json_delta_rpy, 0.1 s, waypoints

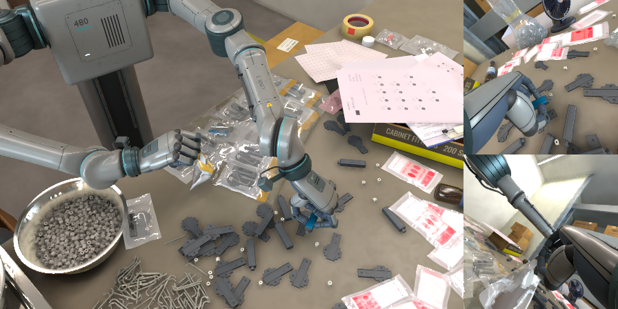R 565 73 907, 29 77 -57, 19 53 83, 0, tips 16 40 104, 20 50 102, 7 32 70, -8 29 64, -17 31 56. L 784 209 813, 3 -14 -99, -79 -61 7, 0, tips 18 -35 104, 18 -61 104, 7 -33 70, -8 -29 64, -17 -31 57. Camera 1129 -127 1562, -60 29 -74, 48 88 -5

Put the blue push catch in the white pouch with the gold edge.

{"right": {"position": {"x": 1.6, "y": 0.0, "z": 7.5}, "rotation": {"roll": 2.0, "pitch": -1.0, "yaw": -0.5}, "grip": 0.01, "thumb": {"thumb_x": 2.3, "thumb_y": 12.9, "thumb_z": -8.9}, "index": {"index_x": 2.0, "index_y": -10.7, "index_z": -8.0}, "middle": {"middle_x": -0.1, "middle_y": -0.2, "middle_z": -0.2}, "ring": {"ring_x": 0.3, "ring_y": 0.3, "ring_z": -0.6}, "little": {"little_x": 0.2, "little_y": 0.1, "little_z": 1.0}}, "left": {"position": {"x": -2.2, "y": -0.4, "z": 5.0}, "thumb": {"thumb_x": 0.4, "thumb_y": -9.8, "thumb_z": -6.8}, "index": {"index_x": 2.3, "index_y": 10.6, "index_z": -6.3}, "middle": {"middle_x": 0.0, "middle_y": -0.2, "middle_z": -0.2}, "ring": {"ring_x": 0.2, "ring_y": 0.5, "ring_z": -0.2}, "little": {"little_x": 0.7, "little_y": 0.0, "little_z": 0.7}}}
